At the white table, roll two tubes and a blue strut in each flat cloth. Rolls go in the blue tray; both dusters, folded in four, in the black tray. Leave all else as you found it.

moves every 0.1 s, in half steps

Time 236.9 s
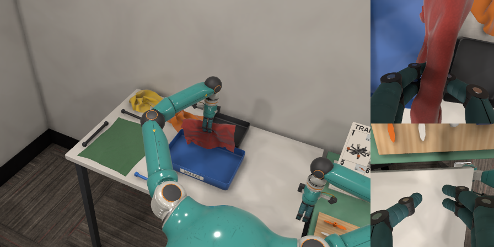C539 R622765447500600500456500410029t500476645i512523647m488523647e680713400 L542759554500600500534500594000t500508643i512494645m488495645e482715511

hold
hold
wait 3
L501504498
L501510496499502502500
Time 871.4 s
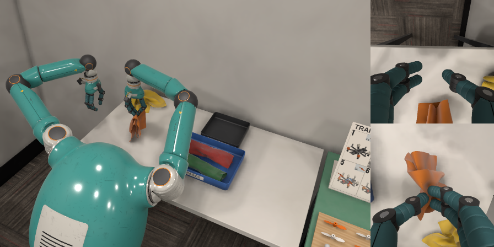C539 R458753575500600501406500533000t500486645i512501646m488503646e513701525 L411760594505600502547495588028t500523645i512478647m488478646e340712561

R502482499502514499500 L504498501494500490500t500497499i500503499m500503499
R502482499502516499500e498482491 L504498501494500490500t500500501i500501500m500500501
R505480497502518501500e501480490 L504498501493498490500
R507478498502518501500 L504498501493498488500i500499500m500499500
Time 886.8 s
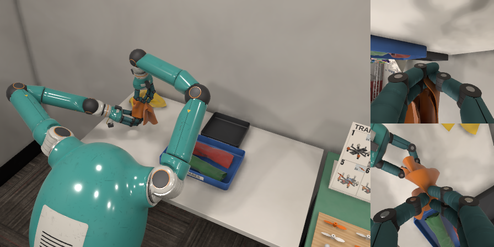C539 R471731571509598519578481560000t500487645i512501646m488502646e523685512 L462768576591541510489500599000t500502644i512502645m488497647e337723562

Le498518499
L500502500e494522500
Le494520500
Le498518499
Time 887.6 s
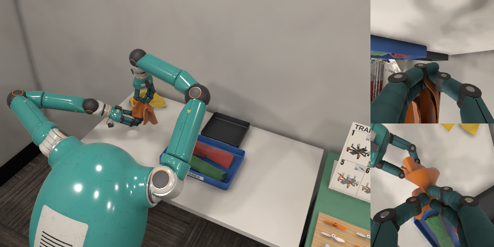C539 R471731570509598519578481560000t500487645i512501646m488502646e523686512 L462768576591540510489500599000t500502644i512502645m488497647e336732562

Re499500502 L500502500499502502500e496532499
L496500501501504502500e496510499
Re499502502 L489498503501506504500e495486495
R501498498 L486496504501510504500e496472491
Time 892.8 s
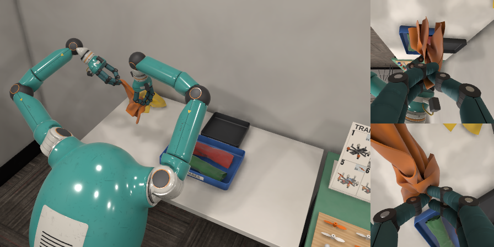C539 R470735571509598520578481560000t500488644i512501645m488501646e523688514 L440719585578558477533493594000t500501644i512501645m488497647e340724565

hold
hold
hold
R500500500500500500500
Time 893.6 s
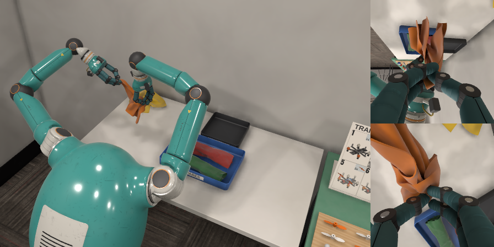C539 R470735571509598520578481560000t500488644i512501645m488501646e523688514 L441719585578558477533493594000t500501644i512501645m488497647e340724565

Rt500515492i500493495m500492494
Rt500499498i500510500m500510499
Rt500488501i500520502m500522501
Rt500484502i500524502m500523501
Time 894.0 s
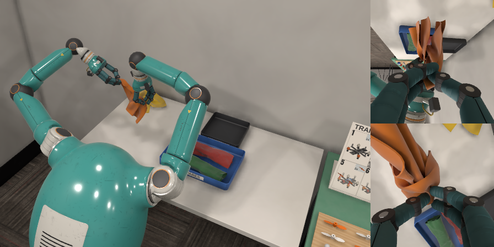C539 R470735571509598520578481560000t500488643i512505644m488506645e523688514 L441719585578558477532493594000t500501644i512501645m488497647e340724565

Ri500519501m500518501
Rt500494501i500509501m500508501
Rt500499500
hold
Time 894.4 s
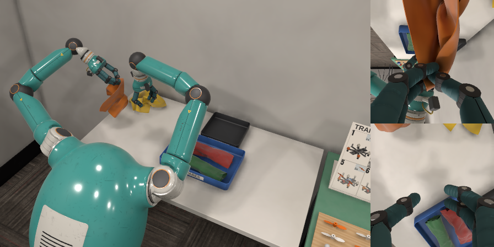C539 R470735571509598519578481560035t500473645i512526647m488526647e523688514 L440719585579557477532493594000t500501644i512501645m488497647e340724565

Ri500499500m500499500
hold
hold
hold
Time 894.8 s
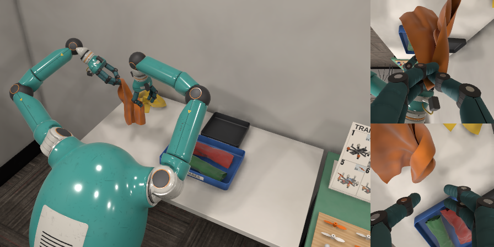C539 R470735571509598520578481560034t500474645i512525647m488525647e523688514 L440719585579557477532493594000t500501644i512501645m488497647e340724565

hold
hold
hold
hold
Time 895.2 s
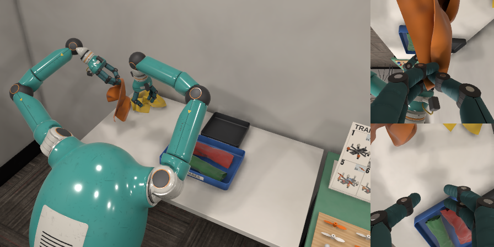C539 R470735571509598520578481560034t500474645i512525647m488525647e523688514 L440719585579557477532493594000t500501644i512501645m488497647e340724564

hold
hold
hold
hold
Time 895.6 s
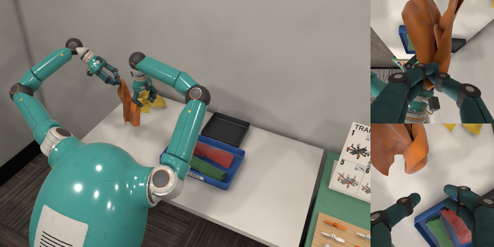C539 R470735571509598520578481560034t500474645i512525647m488525647e523688514 L440719585579557477532493594000t500501644i512501645m488497647e340724564

hold
hold
hold
R510500494499494498500 L500496500
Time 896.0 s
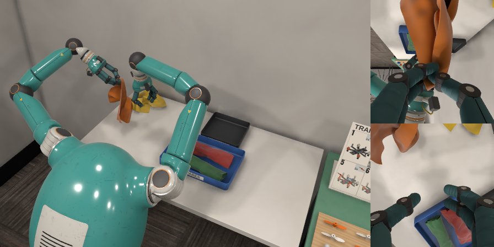C539 R470735571509598520578481560034t500474645i512525647m488525647e523688514 L440719585579557477532493594000t500501644i512501645m488497647e340724564

R518500488497486497500 L502492501502500499500
R523498486497480497500 L502488501
R523498486497480497500 L502486499
R525496486497478495500 L504486499502498501500
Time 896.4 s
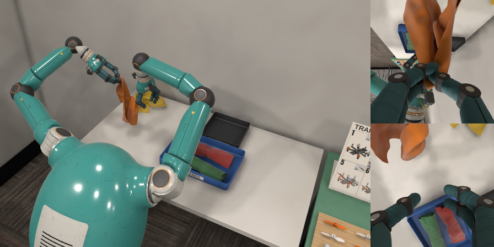C539 R475735568509598519570481569034t500474645i512525647m488525647e528688512 L441717585579557478532492594000t500501644i512501645m488497647e341724565

R527496485497476495500 L504486501
R528496483497474495500 L504486501502500499500
R528498483497474495500 L504484499502498499500
R528498481497472495500 L504484499502498499500
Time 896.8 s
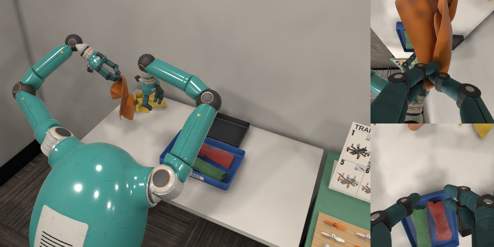C539 R480734565509598519557479580034t500474645i512525647m488525647e534689509 L442714585579557480531490594000t500501644i512501645m488497647e342723566

R530496482497470495500 L506484500
R530496482496470493500 L508484500502500499500
R530498482496468493500e524500480 L508484502504498499500
R528498481495468495500 L506486502
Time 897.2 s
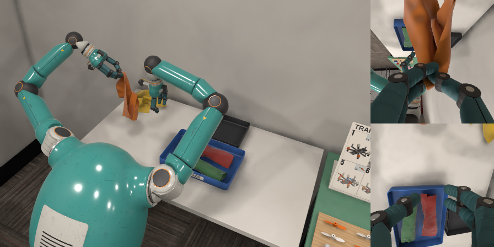C539 R487733561509598519533479592034t500474645i512525647m488525647e540690505 L443710586580557482530488595000t500501644i512501645m488497647e344723568

R529498479495468495500 L506486500502498499500
R529498479496466493500 L508488500504498499500
R528498481496464493500 L510490501
R526500482495464495500 L511492499504498501500
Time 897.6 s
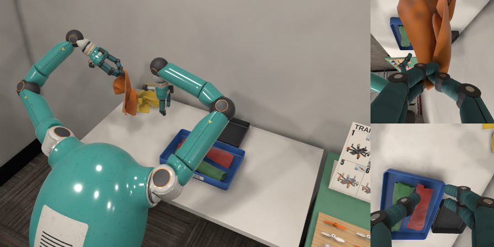C539 R492733557509598518511481597034t500474645i512525647m488525647e545692502 L445708586580557484529485595000t500501644i512501645m488497647e347722569

R526502482495464496500 L512492501504498501500
R526502480495464496500 L512490501506498500500
R524500480495462496500 L512490501506498500500
R524502480495462495500e523506479 L513490499504498501500
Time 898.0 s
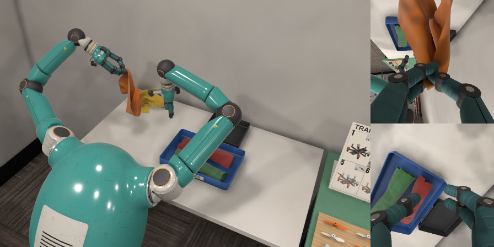C539 R498733553508598517484484597034t500474645i512525647m488525647e551695498 L447706586580558488527482594000t500501644i512501645m488497647e349721571

R524502482497462495500 L515492500504498501500
R524502482497462497500 L516492501504496501500
R524504482495462496500 L516494501504496501500
R524504482495462495500 L516492501506498500500
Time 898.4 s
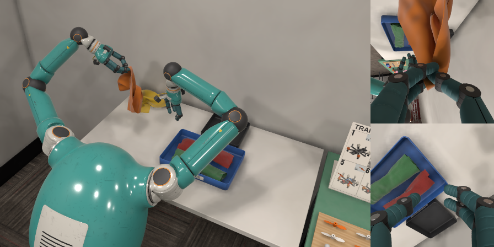C539 R503734549506598517456487589034t500474645i512525647m488525647e556697493 L450704586580559491526480595000t500501644i512501645m488497647e352720572

R522504481495462495500 L518492501506498500500
R522504481495464496500 L518492501504498501500
R521504483495464496500 L518494501504498501500
R519506483495464495500 L518494501504498501500
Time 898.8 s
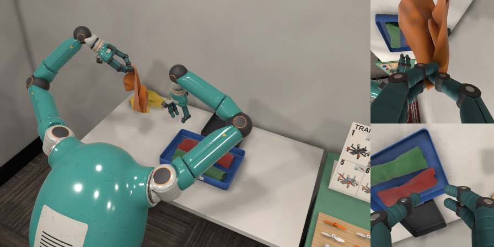C539 R508735544504599515431492572034t500474645i512525647m488525647e560700490 L455702586580560494524476594000t500501644i512501645m488497647e356719574

R518506482495464495500e514506481 L519494499506498502500
R517506484497466497500e511504482 L519494499506498500500
R517506484497466497500 L520496502504498499500
R515506485495466496500 L520496502504498501500
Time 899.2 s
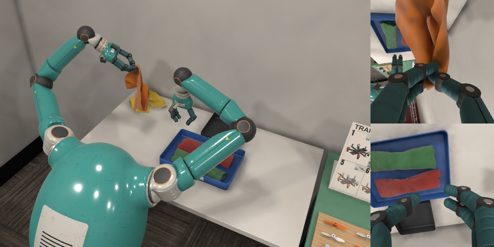C539 R512736540504599513414497551034t500474645i512525647m488525647e563702486 L459701586580560498523473593000t500501644i512501645m488497647e359718576

R513508485495468495500 L520496502504496501500
R512506487497468495500 L521496500
R512506487497470497500 L519496499504498501500
R512508489497472497500 L518498501504498501500
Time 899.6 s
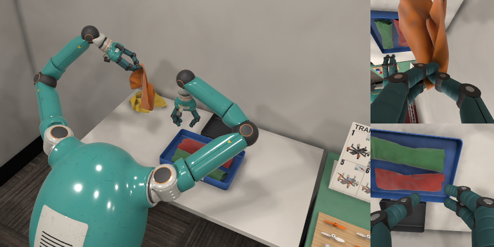C539 R515737537504599511404501529034t500474645i512525647m488525647e565704484 L463701586579561501522471593000t500501644i512501645m488497647e363716577

R509508490497472497500 L518498501504498499500
R507506490497474497500 L518500501
R507506490497476497500 L516498501504498501500
R507506491497478497500 L515498500
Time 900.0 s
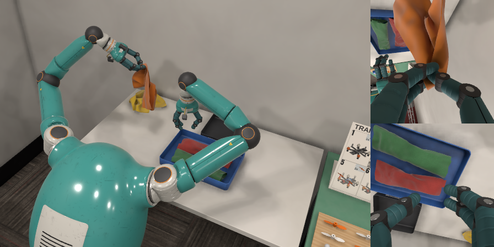C539 R516739535504599510401503510034t500474645i512525647m488525647e566706482 L467700587579561503520468593000t500501644i512501645m488497647e367716578

R504506493499478498500 L515500500
R504506493499480498500e503498490 L514500502502498501500
R504506493499484498500 L512500501
R501502496498490499500 L506500500502500501500
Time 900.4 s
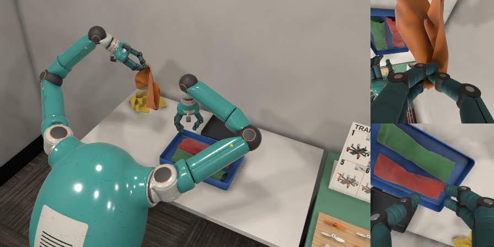C539 R517740533505599509400505495034t500474645i512525647m488525647e567706481 L470700587579562505520467592000t500501644i512501645m488497647e369715578

hold
hold
R500500500
hold
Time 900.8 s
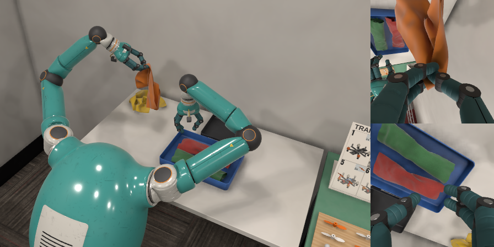C539 R517740533505600509400505493034t500474645i512525647m488525647e567706481 L470700587579562505520467592000t500501644i512501645m488497647e369715579

hold
hold
hold
R499498504503494503500t500501500i500498500m500498500
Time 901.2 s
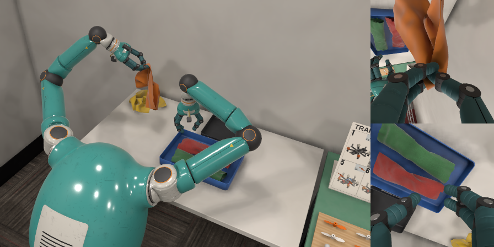C539 R517740533505600509400505493034t500474645i512525647m488525647e567706481 L470700587579562505520467592000t500501644i512501645m488497647e369715578

R500498506507488506500t500505499i500495499m500495499
R500498508508484509500t500501500i500498500m500498500
R499496510508482509500t500506499i500495499m500495499
R496496513509480511500t500499501i500501500m500501500
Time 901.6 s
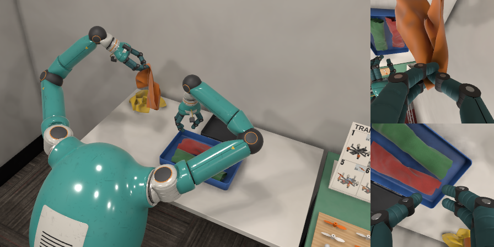C539 R517740535498599514402500483028t500477645i512522646m488522647e569708479 L470700587579562505520467592000t500501644i512501645m488497647e369715578

R496496515511478512500
R496496515511476512500
R495494517513474514500t500499500
R493496519513472514500
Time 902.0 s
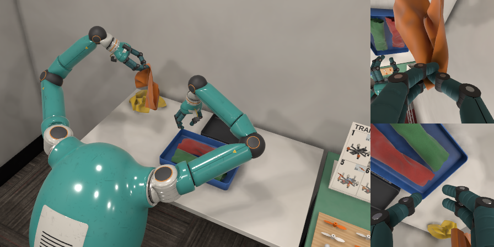C539 R516739539486597521406494465030t500476646i512523646m488523646e571711476 L470700587579562505520467592000t500501644i512501645m488497647e369715578

R492496521513472514500
R490496522513472514500
R490496522515470515500
R490496522515470515500
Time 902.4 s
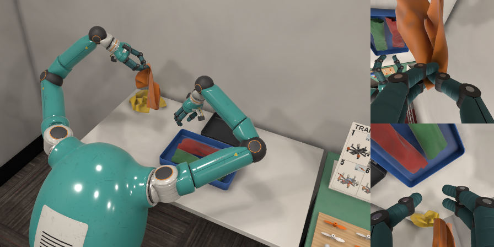C539 R513737544471592526417489445030t500476645i512523646m488523646e572714475 L470700587579562505520467592000t500501644i512501645m488497647e369715578

R489496524514472516500e505514497
R487494525516474517500
R487496525520476518500
R485498525523480521500
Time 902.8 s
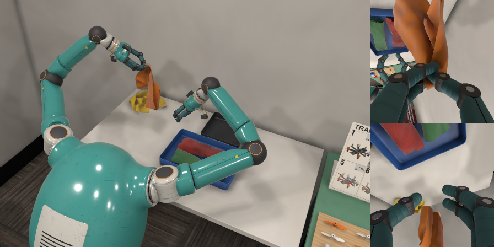C539 R510736549455584529431488428030t500476645i512523646m488523646e573718475 L470700587579562505520467592000t500501644i512501645m488497647e369715578

R483498524523486523500
R482496526523488523500
R482496528523488523500
R480498527523488521500
